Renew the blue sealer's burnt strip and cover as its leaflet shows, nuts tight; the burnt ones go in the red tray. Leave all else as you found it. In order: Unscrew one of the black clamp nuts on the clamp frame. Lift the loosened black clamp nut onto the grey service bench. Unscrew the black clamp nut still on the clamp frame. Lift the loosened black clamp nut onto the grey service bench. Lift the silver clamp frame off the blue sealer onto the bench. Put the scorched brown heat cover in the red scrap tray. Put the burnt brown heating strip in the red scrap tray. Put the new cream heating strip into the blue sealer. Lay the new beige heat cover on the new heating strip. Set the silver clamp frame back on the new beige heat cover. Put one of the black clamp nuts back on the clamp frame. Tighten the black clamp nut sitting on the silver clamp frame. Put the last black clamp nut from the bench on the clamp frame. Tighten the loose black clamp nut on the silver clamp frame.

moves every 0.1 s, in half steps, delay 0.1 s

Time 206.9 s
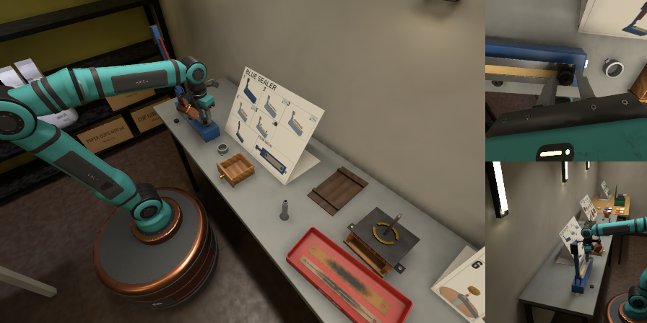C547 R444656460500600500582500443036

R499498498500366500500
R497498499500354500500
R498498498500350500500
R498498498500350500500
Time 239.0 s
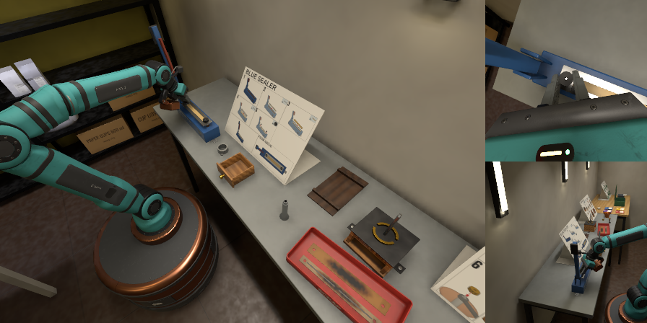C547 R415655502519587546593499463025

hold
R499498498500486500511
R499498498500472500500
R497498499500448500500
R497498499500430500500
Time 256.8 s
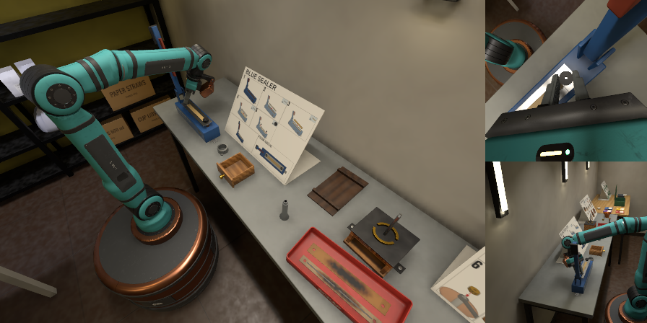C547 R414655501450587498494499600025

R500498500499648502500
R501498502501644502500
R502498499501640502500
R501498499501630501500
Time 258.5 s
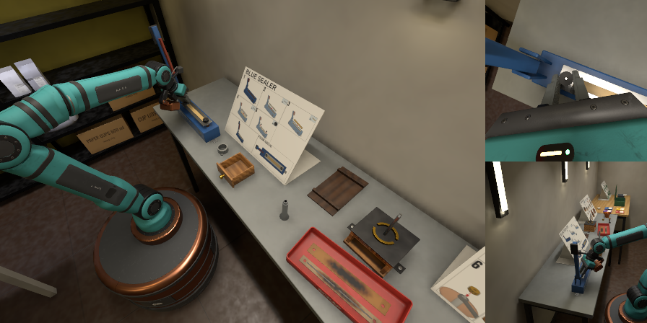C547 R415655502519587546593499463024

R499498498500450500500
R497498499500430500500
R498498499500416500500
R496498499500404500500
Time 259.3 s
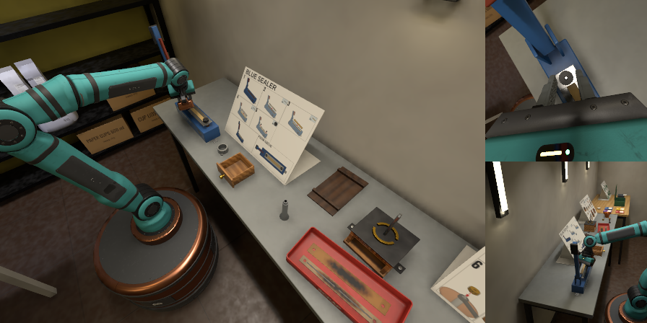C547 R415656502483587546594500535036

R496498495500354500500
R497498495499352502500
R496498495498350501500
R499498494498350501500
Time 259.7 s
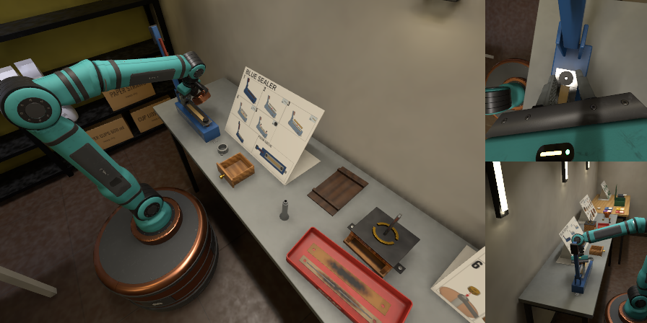C547 R414655502457587523546499589036

R498498494498350501500
R500498494498356500500
R500498496498368502500
R501496496497392501500
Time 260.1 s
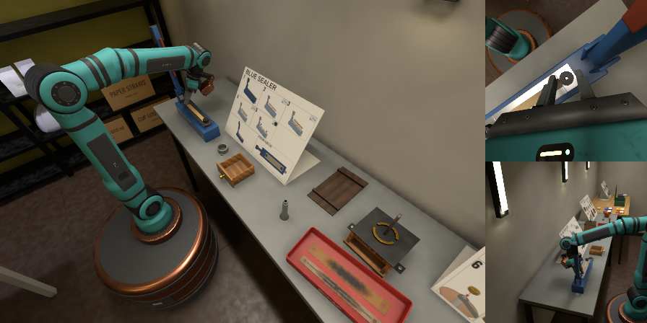C547 R414655501453587485469500595036

R501496498499430502500
hold
R500498497
hold
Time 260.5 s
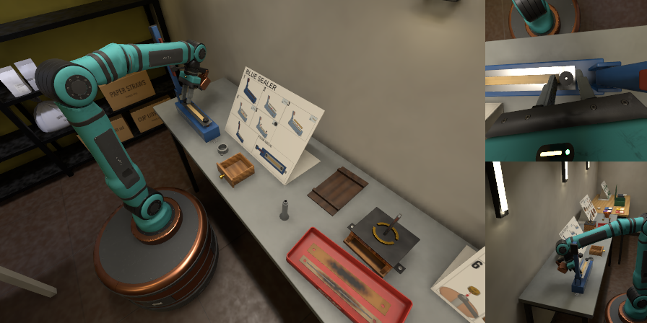C547 R415655501465587465429500571036

hold
hold
R499498499500512500464
R499498499500532500500
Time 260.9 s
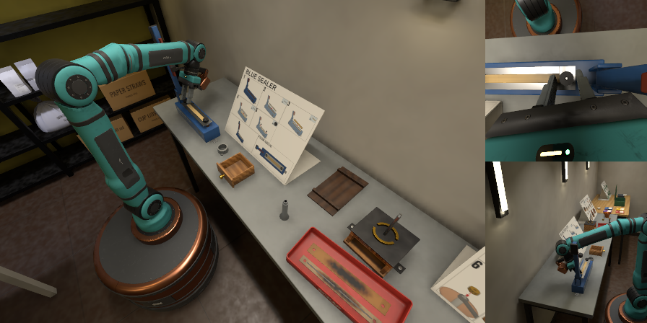C547 R415655501465587464428500570036

R497498500500568500500
R497498500500604500500
R497498500500630500500
R499498502500642500500
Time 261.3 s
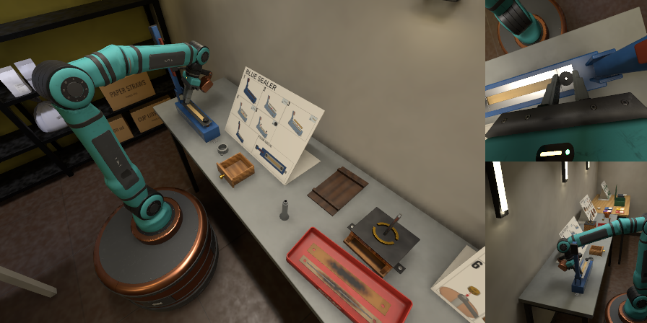C547 R414655501457587475450500586024

R499498502500646500500
R500498502498646500500
R500498502498648500500
R502498500498648500500
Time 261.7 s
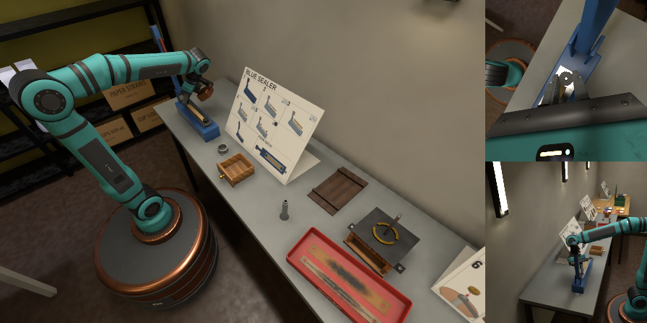C547 R414655502453587517532499595024

R503498501499644503500
R502498499500640503500
R501498499500630503500
R501498498502618501500
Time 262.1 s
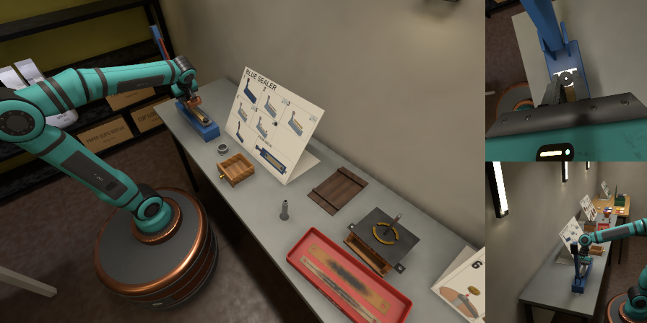C547 R415655502478587544589499546024

R502498496502608501500
R503498497501600502500
R502498496502594502500
R502498498502574502500
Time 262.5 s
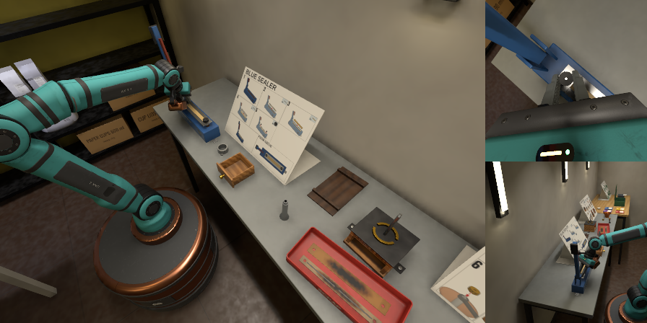C547 R415655502506587549599499489024

R500498498502548502500
hold
hold
hold
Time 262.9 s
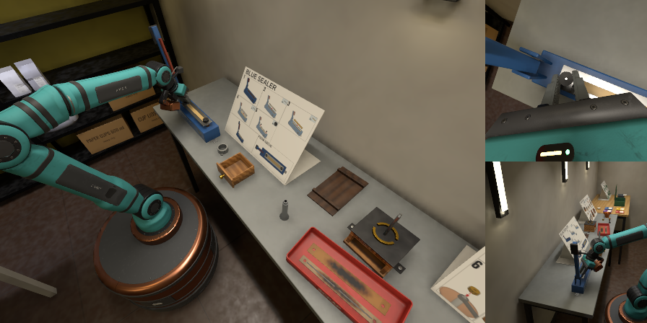C547 R415655502519586547593500463024

hold
hold
R499498498500488500512
R499498496500472500500
R499498496500450500500
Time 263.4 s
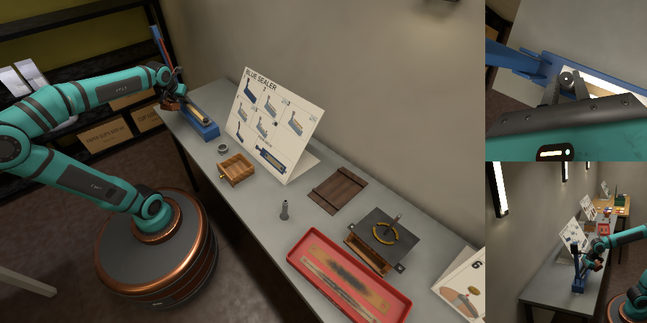C547 R415655502518586547594500465036

R497498499500432500500
R498498501500418500500
R496498501500406500500
R496498500500396500500
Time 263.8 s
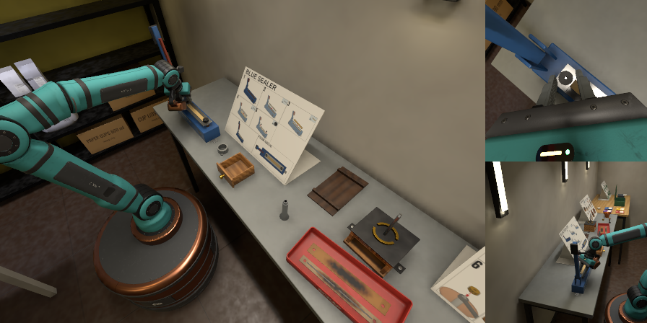C547 R415656502501587550600500499036

R496498498500386500500
R496498497500372500500
R497498497499362502500
R496498495499354502500
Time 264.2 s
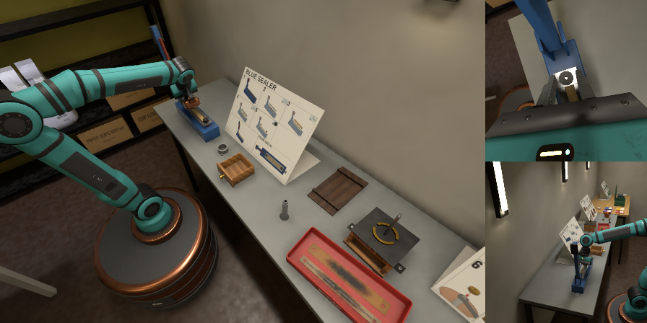C547 R415656502473587541583499556036

R497498495500352503500
R498496494500350503500
R499498494499350503500
R498498494498350501500
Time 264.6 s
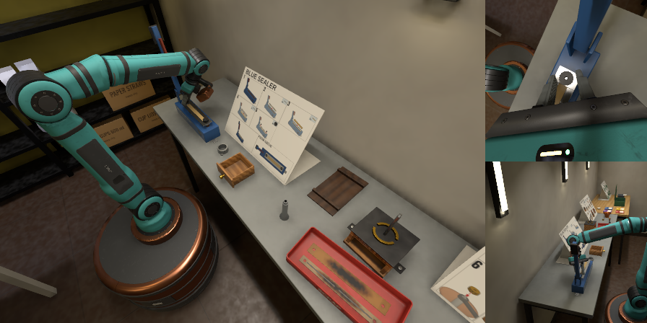C547 R414655501452587510520499598036

R499498494498356500500
R498498496498368500500
R501496496499390502500
R501498498499426502500
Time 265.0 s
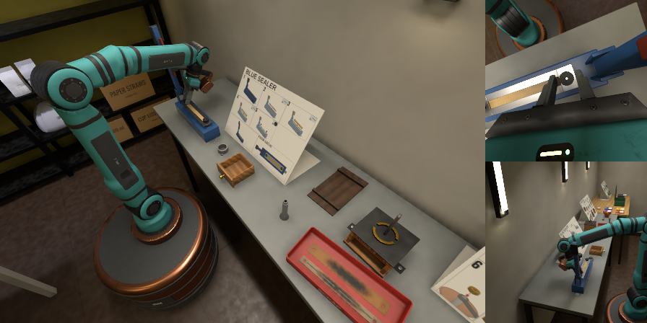C547 R414656501458587474447500585036

hold
hold
R499498499
hold
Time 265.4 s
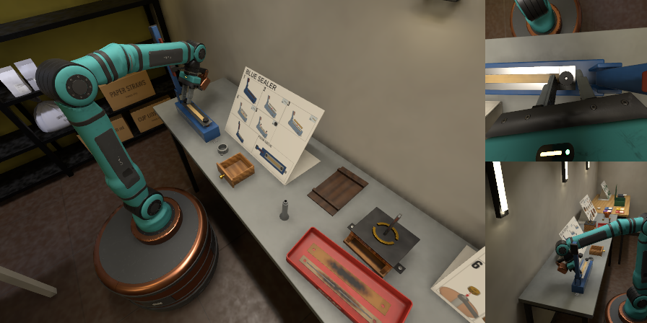C547 R415656501465587464428500570036

hold
R499498499500512500464
R499498499500530500500
R499498499500568500500
R497498500500604500500
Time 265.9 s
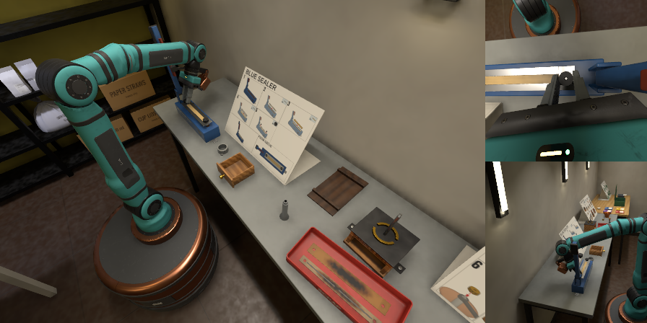C547 R415656501463587466432500573025

R497498500500630500500
R499498502500642500500
R499498502500646500500
R500498502500648500500
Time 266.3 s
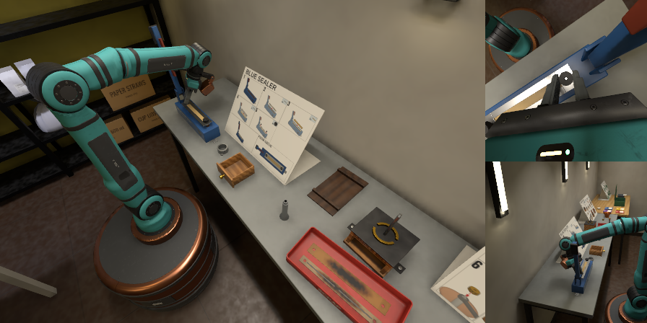C547 R414656501451587493484499599025

R500498502498648500500
R502498501498648500500
R503498501499644503500
R502498499501640502500
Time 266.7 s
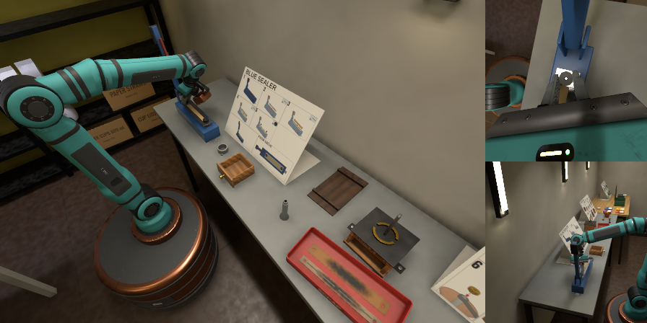C547 R414656502460587529558499581025

R501498499501630501500
R501496498502618501500
R502496496502608501500
R503496497501600502500
